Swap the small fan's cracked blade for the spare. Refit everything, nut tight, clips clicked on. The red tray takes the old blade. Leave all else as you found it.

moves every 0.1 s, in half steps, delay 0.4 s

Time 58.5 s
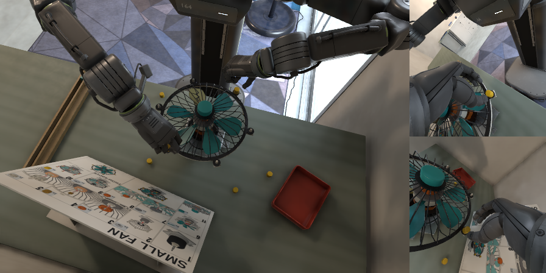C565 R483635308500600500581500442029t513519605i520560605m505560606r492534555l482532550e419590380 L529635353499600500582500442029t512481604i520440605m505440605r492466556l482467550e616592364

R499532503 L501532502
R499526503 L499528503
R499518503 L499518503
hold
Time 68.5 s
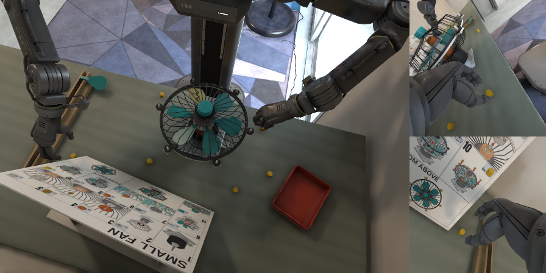C565 R410654314500600499459499409053t513507605i520572605m506572606r492534555l482533550e394590405 L556667340500600499600500497027t513481604i520441605m506441605r491466555l482467549e632605386

R586428516500472500500e512464501
R614462520500462500500
R629482524500456500500
R637486525500454500500
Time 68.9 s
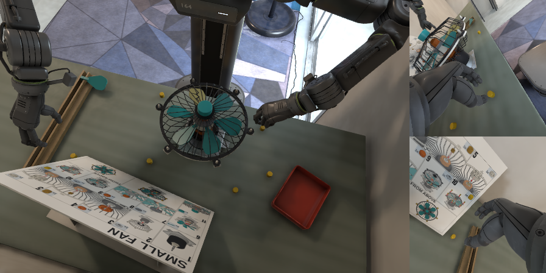C565 R413633315500600500463500407054t513506605i520572605m506573605r492534555l482533550e395583408 L555666340500600500600500497027t513481604i520441605m506441605r491466556l482467550e632605386

R638488524500454500500e523484473
R639490526502454499500e530482466
R639490526502454499500e535482461
R639492526501454497500e535488458
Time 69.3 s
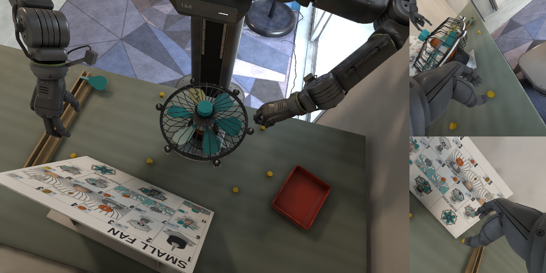C565 R433627318499600499485499401054t513506605i520572605m506573605r492534555l482533550e397579407 L555666340500600500600500497027t513481604i520441605m506441605r491466556l482467550e632605386

R638490524499454498500e541486456
R637492525499454498500e546488453
R638490524499454498500e552488451
R639490526501454497500e555492449
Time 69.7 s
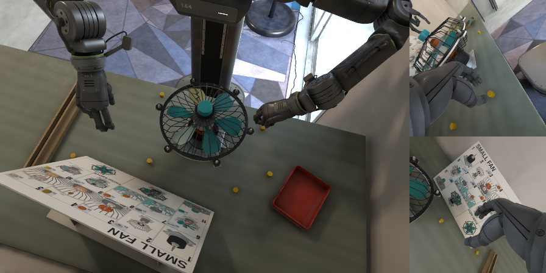C565 R456626322499600500511500401054t513506605i520572605m506573605r492534555l482533550e402576401 L556666340500600500600500497027t513481604i520441605m506441605r491466556l482467550e632605386

R637490525501454497500e561494446
R632490525502456499500e562496448
R620492524500458500500e563498452
R603494519499466498500
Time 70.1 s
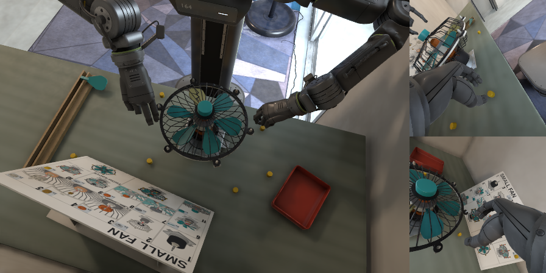C565 R476625325499600500534500406054t513506605i520572605m506573605r492534555l482533550e408574396 L556666340500600500600500497027t513481604i520441605m506441605r491466556l482467550e632605386

R577498516499474498500
R550500511499482498500
hold
hold
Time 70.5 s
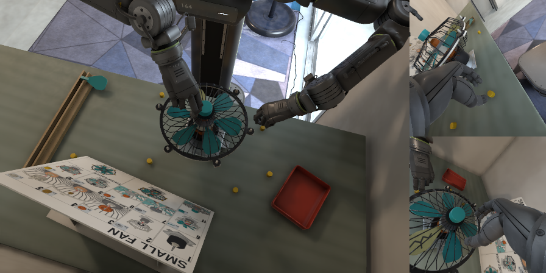C565 R500623329499600500558501418054t513506605i520572605m506573605r492534555l482533550e421573385 L556666340500600500600500497027t513481604i520441605m506441605r491466556l482467550e632605386

hold
hold
hold
hold
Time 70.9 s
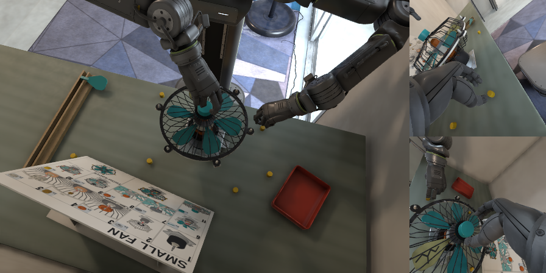C565 R506623331500600500564500423054t513506605i520572605m506573605r492534555l482533550e424573383 L556666340500600500600500497027t513481604i520441605m506441605r491466556l482467550e632605386

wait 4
R499510503
R499522503
R499534503
R498536501
R498534501
R499528503
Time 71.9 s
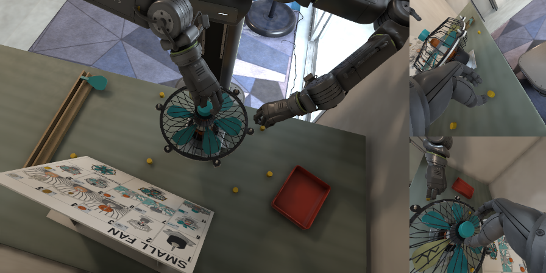C565 R506625331500600500564500423054t513506605i520572605m506573605r492534555l482533550e424574383 L556666340500600500600500497027t513481604i520441605m506441605r491466556l482467550e632605386

R499518503
hold
hold
R499500503t500501499i500498500m500497500
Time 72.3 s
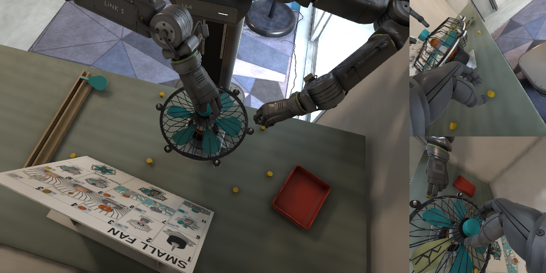C565 R506630330500600500564500423054t513506605i520572605m506573605r492534555l482533550e424576382 L556666340500600500600500497027t513481604i520441605m506441605r491466556l482467550e632605386

Rt500503499i500495500m500495500
Rt500504500
Rt500505500i500495500m500495500
Rt500505500i500495500m500495500
Rt500504500i500495500m500495500
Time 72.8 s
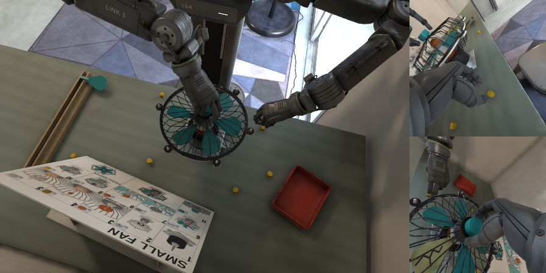C565 R506632330500600500564500423052t513506605i520571605m506571605r492534555l482533550e424577381 L556666340500600500600500497027t513481604i520441605m506441605r491466556l482467550e632605386

Rt500504500i500495500m500495500
Rt499504500i500494500m500495500
Rt499504500i500494500m500495500
Rt500504500i500494500m499500500
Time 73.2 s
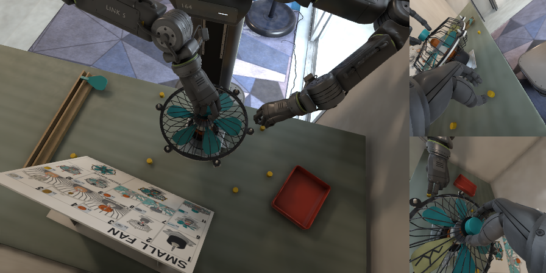C565 R506632330500600500564500423040t513512604i520565605m506565605r492534555l482533550e424577381 L556666340500600500600500497027t513481604i520441605m506441605r491466556l482467550e632605386

Rt501507499i499496499m500497499
Rt502522495i498490497m500491497r500500498l501500498
Rt503533488i498484494m500485494
Rt502527492i498487496m499488496r500500498
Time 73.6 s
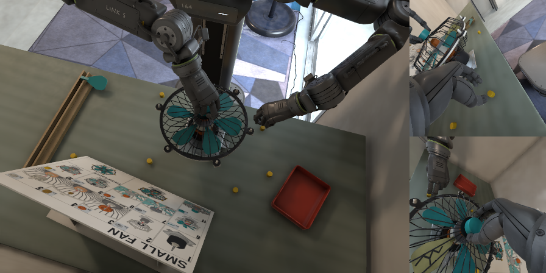C565 R506632330500600500564500423032t513516605i520559606m505560605r492534555l482533550e424577381 L556666340500600500600500497027t513481604i520441605m506441605r491466556l482467550e632605386

Rt503528491i498484495m499487495r500500498l501500498
Rm499486496r500500498
Rt503529490i498483495m500486495r500500498l500500498
Rt503530490r500500498l500500498
Rt503530489r500500498
Rt504531489i497483495m500485495r500500498l500500498
Rt504532488i497482494m500485494r500501498l500501498
R499492503t504533488
R499482503t504533487i498481494m500484494r500501498e502488504
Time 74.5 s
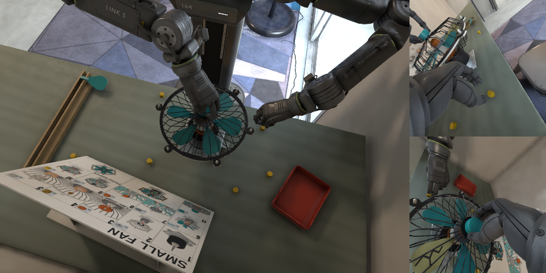C565 R506632330500600500564500423029t513518604i520559605m505559605r492534550l482533545e424578381 L556666340500600500600500497027t513481604i520441605m506441605r491466556l482467550e632605386

R499472503t504534487l500501499
R499464503t504534486i498480493m499483493r500501499
R497450504t504536485i497479493m499482492
R495432504
R475430508500502500500
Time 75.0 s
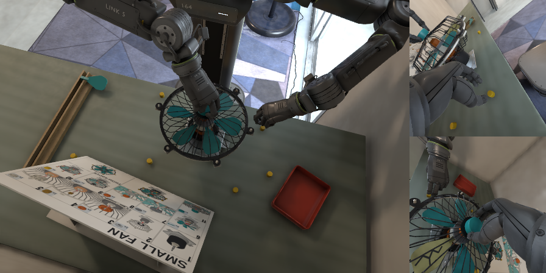C565 R506631330500600500564500423028t513518604i520559605m505559605r492535548l482534543e424577381 L556666340500600500600500497027t513481604i520441605m506441605r491466556l482467550e632605386

R443444514500508500500e460480537
R410466521500512500500e436490551
R390482524500516500500e423498562
R382492526500516500500e420510565
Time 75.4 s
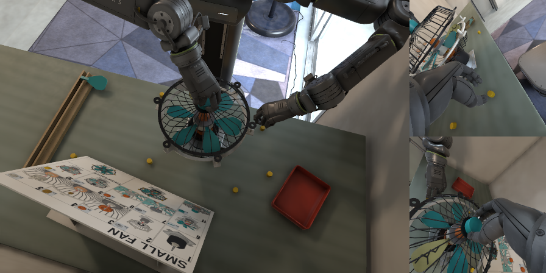C565 R506621330500600500564500423028t513518604i521559605m505559605r492536547l482535543e424573383 L556666340500600500600500497027t513481604i520441605m506441605r491466556l482467550e632605386

R382498526500516500500e422516569
R383500525500516500500e426520571
R384500527500516500500e431522573
R382500526503516501500e434528574
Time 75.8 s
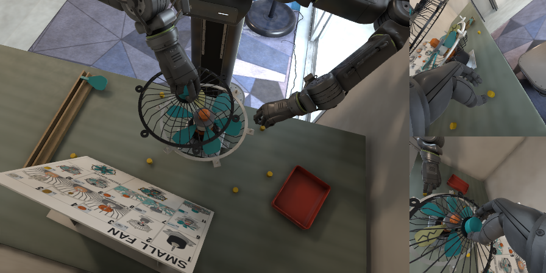C565 R490617334500600500558500418028t513518604i521559605m505559605r492536547l482535543e412572393 L555666340500600500600500497027t513481604i520441605m506441605r491466556l482467550e632605386

R382498526503516501500e441528575
R382498526501516502500e446530577
R382498526500516500500e451530579
R384504527500516500500
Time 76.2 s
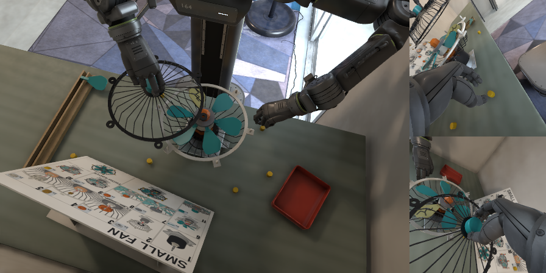C565 R473617337500600499551499414028t513518604i521558605m505559605r492536547l482535543e402574402 L556666340500600500600500497027t513481604i520441605m506441605r491466556l482467550e632605386

R388512525500516500500
R408536520501514502500
R440566513
R472594507
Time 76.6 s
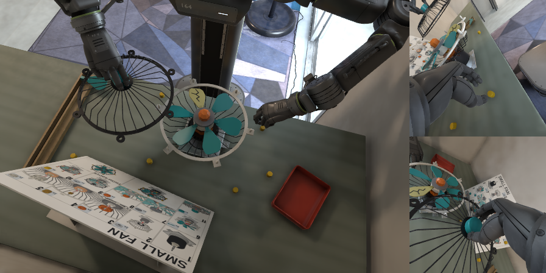C565 R451617341501600500542499409028t512518604i521558605m505559605r492536547l482535543e391581418 L555666340500600500600500497027t513481604i520441605m506441605r491466556l482467550e632605386

R493610503e491534504
R499616503e496532495
R500616504e497534493
R500610504e497534490
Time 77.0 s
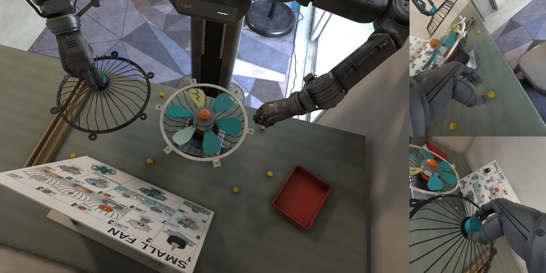C565 R439626343500600500536500407028t512518604i521558605m505559605r492536547l482535543e387588426 L555666340500600500600500497027t513481604i520441605m506441605r491466556l482467550e632605386

R500600504e500530487
R502582504t506536484i496479492
R501562502
R501546502
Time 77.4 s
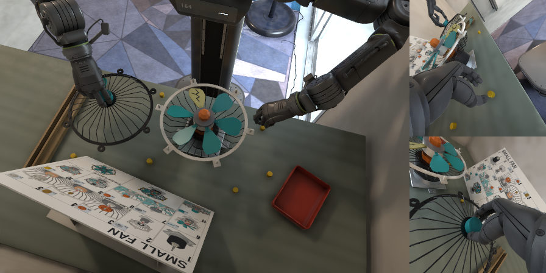C565 R439645343500600500536500407028t512518604i521558605m505559605r492536547l482535543e386593425 L555666340500600500600500497027t513481604i520441605m506441605r491466556l482467550e632605386

R501538502
R501534502
R501530502t502535485i499477492
R501524502
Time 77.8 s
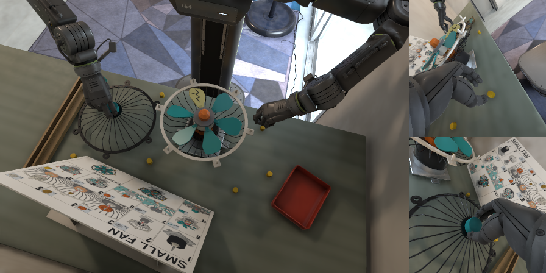C565 R439658344500600500536500407028t515518604i519559605m504559605r492536547l482535543e386597424 L555666340500600500600500497027t513481604i520441605m506441605r491466556l482467550e632605386

hold
Rt501536485
hold
hold
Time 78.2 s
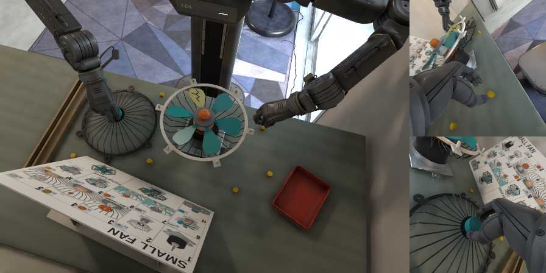C565 R439663343500600500536500407028t515518604i521559606m504559605r492536547l482535543e386599423 L555666340500600500600500497027t513481604i520441605m506441605r491466556l482467550e632605386

hold
hold
hold
R499500503t502520495i497489497m500491497
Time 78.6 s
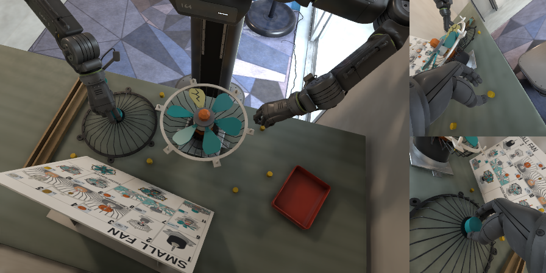C565 R439664343500600500536500407028t512518604i522558605m505559605r492536547l482535543e386600422 L555666340500600500600500497027t513481604i520441605m506441605r491466556l482467550e632605386

Rt501500500i500499500m500499500
Rt500499500i500501500m500501500
Rt500499500i501502500m500502500
Rt500499500i500502500m500502500
Ri500503500m500503500
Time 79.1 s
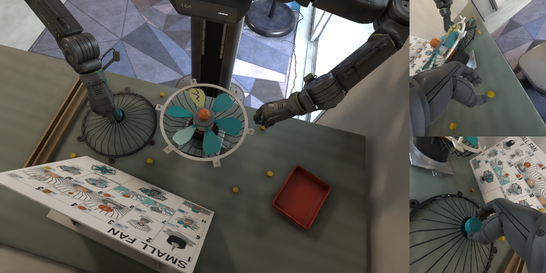C565 R439664343500600500536500407030t512517605i521559606m505559605r492536547l482535543e386600423 L555666340500600500600500497027t513481604i520441605m506441605r491466556l482467550e632605386

R501498502t500493499i500507500m500508500r500500502l500500502
Rt501489500i499512500m500513500r500499503l500499502
Rt501491500m500510500r500498504l500498505
Rt500496500m500505500r500499505l500499503
hold
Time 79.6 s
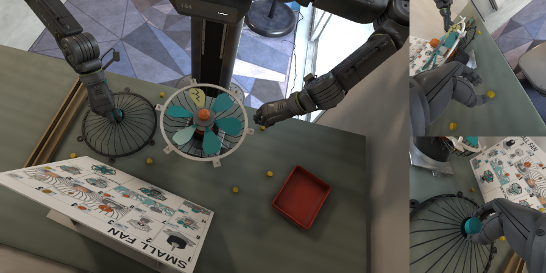C565 R439664344500600500536500407038t512513605i522563606m505564605r492536548l482535543e386600423 L555666340500600500600500497027t513481604i520441605m506441605r491466556l482467550e632605386

Rr500500503l501500501
R501494502i499500500l500500501 L501490502t500506500i500494500m500494500
R501484502r500500502 L498472501t500509500i500491500m500491500
R499470503l500500501 L498444501t500508500
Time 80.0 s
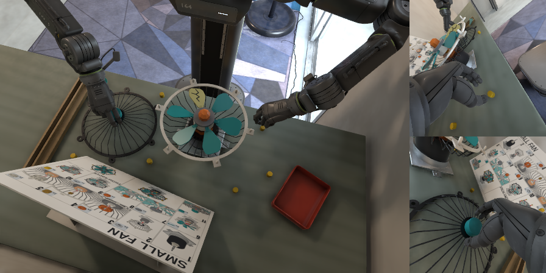C565 R439664344500600500536500407055t513505604i521573606m505573605r492534552l482533547e386600422 L555666340500600500600500497027t513481604i520441605m506441605r491466556l482467550e632605386

R499458503l501500502 L496414502
R499456503 L492390502500502500500
R501460502l500500501 L487372500500504500500
R501472502e503494501 L464378495500512500500e478462459
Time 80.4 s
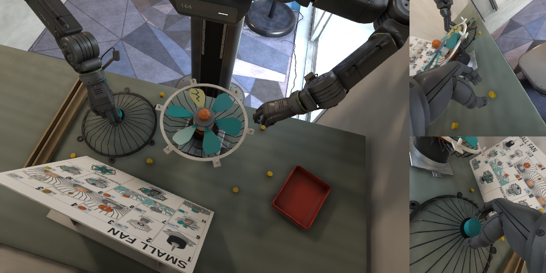C565 R439663343500600500536500407055t512505604i520573606m505573605r492534555l482533548e386599423 L555663340500600499600500497040t513487604i520434605m506434605r491466556l482467550e632605386

Re499490503 L428402488502524499500
L395432480502536499500
R498498501 L372456478500542500500
L362468476500546500500
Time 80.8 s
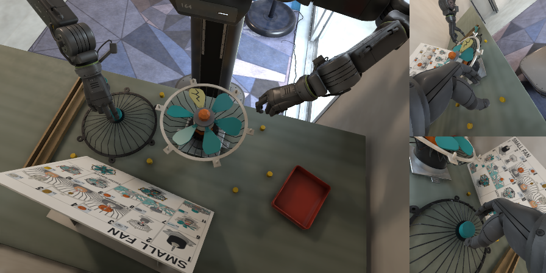C565 R439656344500600500537500407055t512505604i520573606m505573605r492534556l482533550e386597424 L553643340500600499600500495045t513490604i520432605m506432605r491466556l482467550e631602385

L360474477498546501500e376458386
L363480478499544503500e372466400
L372486479499542503500
L392494483499536503500
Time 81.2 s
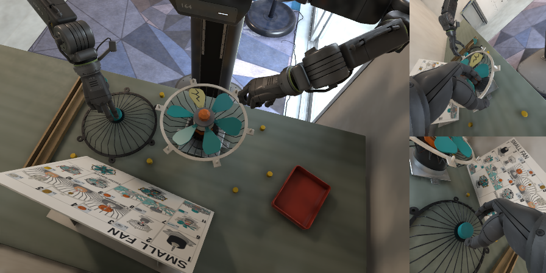C565 R439655343500600500536500407055t512505604i520573606m505573605r492534556l482533550e386596424 L534633336501600500596499473045t513490604i520432605m506432605r491466556l482467550e618592367

L418500486499528503500
L447502492498518501500
L472502498
hold
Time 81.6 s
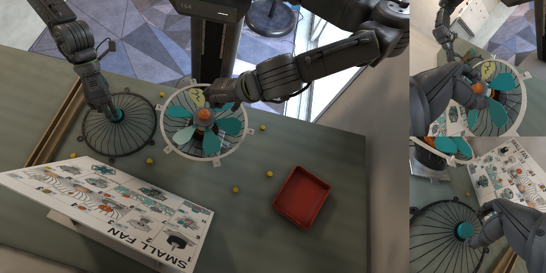C565 R439655344500600500536500407055t512505604i520573606m505573605r492534556l482533550e386596424 L513631332500600500587500451045t513490604i520432605m506432605r491466556l482467550e598587352

hold
hold
hold
hold
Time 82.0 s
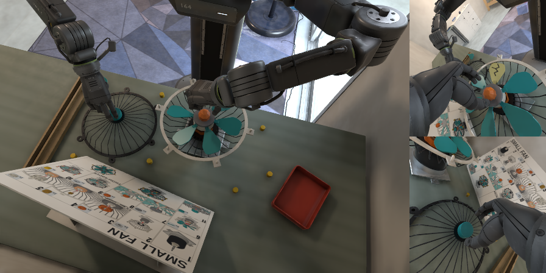C565 R439655344500600500536500407055t512505604i520573606m505573605r492534556l482533550e386596424 L506631331500600500583500444045t513490604i520432605m506432605r491466556l482467550e590588348

L503498501
hold
hold
hold
hold
R503498501 L504500503
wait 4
L503512501
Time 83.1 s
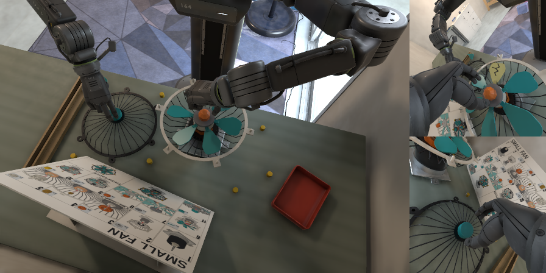C565 R439655344500600500536500407055t512505604i520573606m505573605r492534556l482533550e386596424 L506631331500600499583500444045t513490604i520432605m506432605r491466556l482467550e590588348

L502524499
L502536499
L502538499e498514496
L501536502e498514496
L502530504e499508498
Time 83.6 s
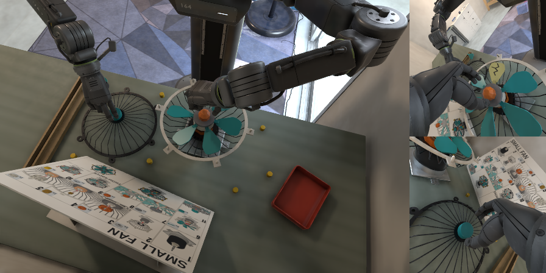C565 R439655344500600500536500407055t512505604i520573606m505573605r492534556l482533550e386596424 L506633330500600499583500444045t513490604i520432605m506432605r491466556l482467550e590589348

L502520504
hold
hold
Lt500497500i500503500m500503500
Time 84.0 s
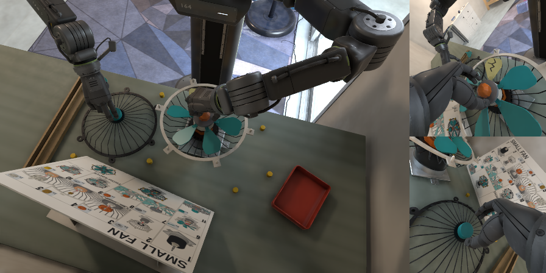C565 R439655343500600500536500407055t512505604i520573606m505573605r492534556l482533550e386596424 L506639330500600499583500444045t513490604i520432605m506432605r491466556l482467550e590591347

Lt500494500i500505500m500505500
Li500505500
Lt500495500i500505500m500505500
Lt500496500i500505500m500505500
Lt500496500i500505500m500505500
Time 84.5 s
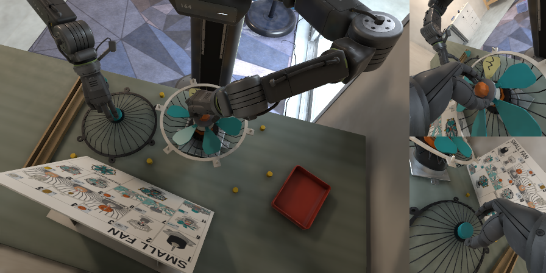C565 R439655344500600500536500407055t512505604i520573606m505573605r492534556l482533550e386596424 L506640330500600499583500444043t513489604i520433605m506433605r491466556l482467550e590591347

Lt500496500i500505500m500505500
Lt500496500i500501500m499500500
Lt500496500m500499500
Lt500494499i500505499m500504499
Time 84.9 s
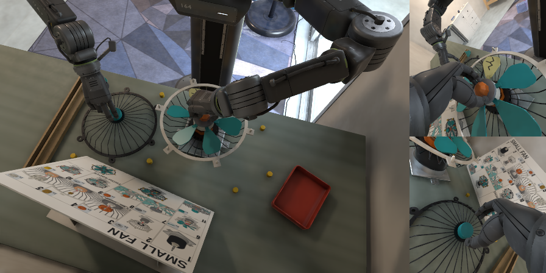C565 R439655344500600500536500407055t512505604i520573606m505573605r492534556l482533550e386596424 L506640330500600499583500444030t513482604i520440605m506440605r491466556l482467550e590591347

Lt502481494i499513497m500512496r500500498l500499498
Lt503469487i498520494m499518493l501500498
Lt504466484i497521493m499518492r500500497
Lt504465483i497522492m499518492l501499498
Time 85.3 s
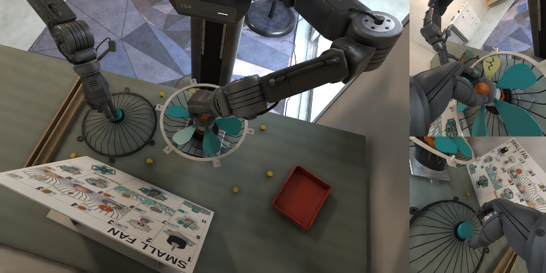C565 R439655344500600500536500407055t512505604i520573606m505573605r492534556l482533550e386596424 L506640330500600499583500444027t513479605i520441606m505440605r491466556l482467550e590591347

Lr500500498l501500498
L501498502500500500500t504468486i497520493m500517493r500500498
Lt503475490i496514495m501514495r500500498l500500498
Lr500500498
Lr500500498l500500498
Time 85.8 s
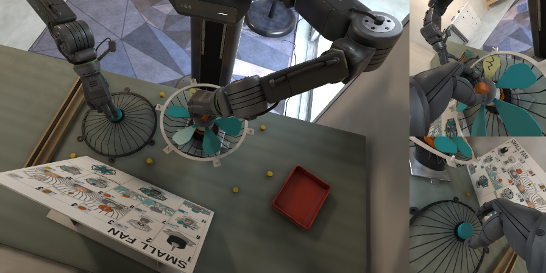C565 R439655344500600500536500407055t512505604i520573606m505573605r492534556l482533550e386596424 L506640330500600500583500444021t513477604i522444605m504443605r491466553l482467547e591591347

L501498502500490500500r500499498l500500498
L501498502500470500500
L501498502500454500500
L503498501500444500500t504474490m500513495r500499498l500499499
L502498499500428500500e534468524
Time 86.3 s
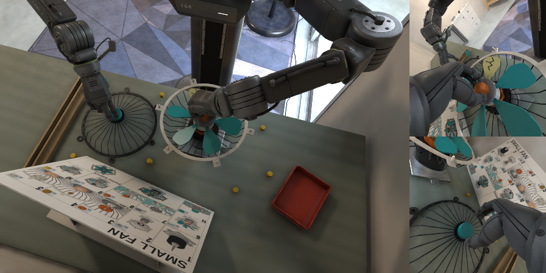C565 R439655344500600500536500407055t512505604i520573606m505573605r492534556l482533550e386596424 L506640330500600500583500444021t513478604i522444605m505443605r492467550l482467545e590591347

L502498499500402500500
L500498500498384501500t505473489i495516494m500514494r500499499l500499500
L503498501499376503500t504469487i495518494m500516494
L501498502499374503500t504465483i495521492m499518492e490432520
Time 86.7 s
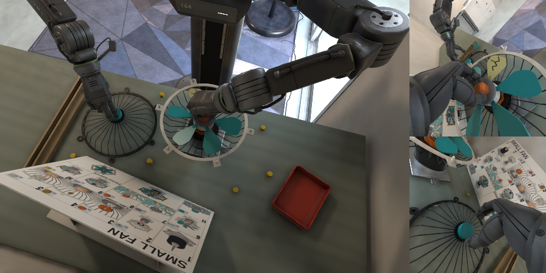C565 R439655344500600500536500407055t512505604i520573606m505573605r492534556l482533550e386596424 L506640330500600500596500472021t512477604i522444605m505443605r492465548l482466543e596589350

L501498502501370502500
L501498502499366503500
L502498499499364503500
L502498499496362502500e396454482
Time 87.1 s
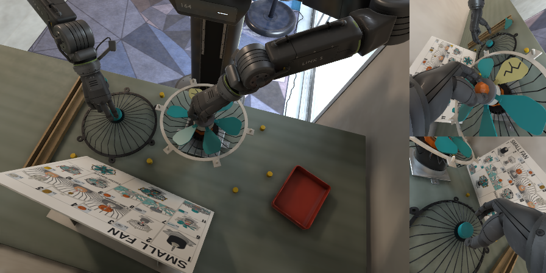C565 R439655344500600500536500407055t512505604i520573606m505573605r492534556l482533550e386596424 L506640330501600499596499530022t515478604i521443605m505443605r492464547l482465543e598580355

L500498500498362501500e367428495
L501498502498362501500e337400521
L503498501498362501500t501465483e324396545
L503498501498378501500e343418551
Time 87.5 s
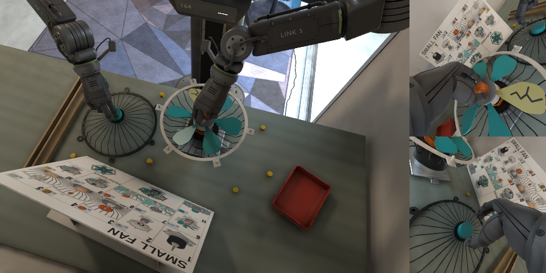C565 R439655344500600500536500407055t512505604i520573606m505573605r492534556l482533550e386596424 L506640331500600501541499591021t515477604i520443605m503444605r492464547l481465543e588571353

L503498501497418499500
L503498501500458500500
L504498500500486500500t501467484i497521492
Lt500474490i498516495m502513495
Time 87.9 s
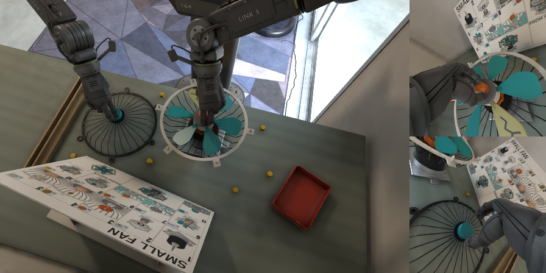C565 R439655344500600500536500407055t512505604i520573606m505573605r492534556l482533550e386596424 L506640330500600500466500594021t515477604i520444605m503444605r492464547l481465543e562555358

Lt500472488i498517494m502514494
L503498501t501468486i498519493m502516493
Lm501516493
hold
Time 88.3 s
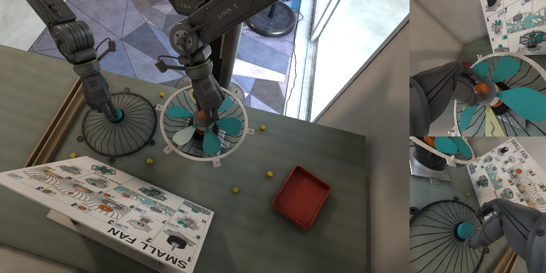C565 R439655343500600500536500407055t512505604i520573606m505573605r492534556l482533550e386596424 L506640330500600499449501586021t513478604i519444605m503444605r492464547l481465543e555553361

Lm500515493
Lt502469487m500515494
Lt501484495i498508497m500507497
L504498500500502500500t501500500i500499500m500501500
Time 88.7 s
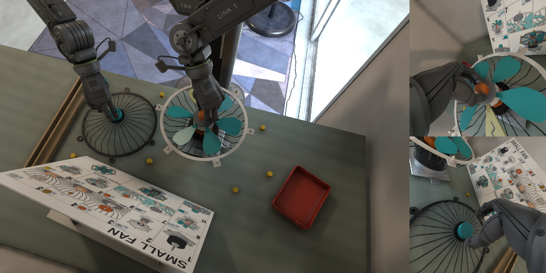C565 R439655344500600500537500407055t512505604i520573606m505573605r492534556l482533550e386596424 L506640330500600499449501586021t513478604i521445605m505444605r492464547l481465543e555553361

L504498500500532500500t500501500m500499500
L504500500501580502500t500501500i500498500m500499500
L504500503501624502500t500501500i500498500m500498500e632538474
L504500505501648502500t500502500i500496500m500497500e673578463
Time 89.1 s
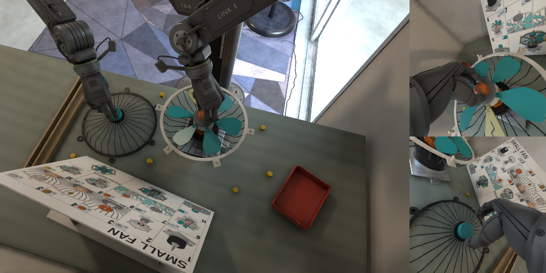C565 R439655344500600500536500407055t512505604i520573606m505573605r492534556l482533550e386596424 L506640330500600500449501586023t512479604i521444605m504443605r492464547l481465543e555553361

L506498504500656500500t499505500i499494500m501495500r500502502l500500501e678594472
L505498502498658501500r500502505l501502504e660600487
L503498501496650502500t500502500m501498500r500501504l500501503
L500496500497640504500i499500500r500500503l501501505
